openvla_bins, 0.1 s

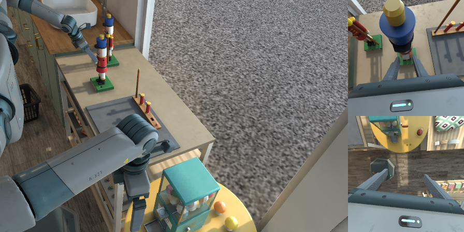R -118 227 750, -16 73 67, 33 68 -66, 128. L -473 -343 1682, 29 50 81, 52 63 -58, 44. Base. Camera 1168, 16 -73 -67

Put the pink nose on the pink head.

128 128 128 128 128 128 255 128 128 126 128 128 128 87 128 128 128
